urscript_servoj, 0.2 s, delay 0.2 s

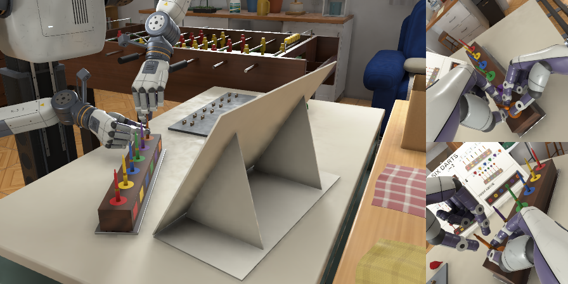R joints -13 21 -47 124 -56 -45 143, 416 -8 73, 62 74 -27, 77 -64 0, 0, tips 15 36 124, 17 54 126, 6 44 67, -10 40 59, -21 39 54. L joints 122 14 -145 122 20 -14 98, 420 -1 110, 0 0 -100, -42 91 0, 4, tips 15 -33 124, 16 -61 126, 7 -43 74, -10 -40 66, -22 -39 60. Torso joints 657. Base. Camera 1149 -628 448, -58 71 -40, 77 63 0
servoj([-0.2241, 0.3735, -0.8207, 2.1611, -0.9824, -0.7809, 2.4898]) # right
rq_move(255) # right
set_thumb([0.015, 0.036, 0.124]) # right
set_index([0.017, 0.054, 0.126]) # right
set_middle([0.006, 0.044, 0.067]) # right
set_ring([-0.010, 0.040, 0.059]) # right
set_little([-0.021, 0.039, 0.054]) # right
servoj([2.1229, 0.2401, -2.5233, 2.1298, 0.3456, -0.2407, 1.7138]) # left
rq_move(244) # left
set_thumb([0.015, -0.033, 0.124]) # left
set_index([0.016, -0.061, 0.126]) # left
set_middle([0.007, -0.043, 0.074]) # left
set_ring([-0.010, -0.040, 0.066]) # left
set_little([-0.022, -0.039, 0.060]) # left
set_torso([0.657])
set_base([0.000, 0.000, 0.0000])

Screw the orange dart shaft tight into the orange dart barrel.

rq_move(254) # right
set_thumb([0.017, 0.048, 0.120]) # right
set_index([0.019, 0.042, 0.121]) # right
set_middle([0.006, 0.045, 0.063]) # right
set_ring([-0.010, 0.041, 0.057]) # right
set_little([-0.021, 0.041, 0.051]) # right
rq_move(255) # left
set_thumb([0.015, -0.041, 0.125]) # left
set_index([0.017, -0.051, 0.125]) # left
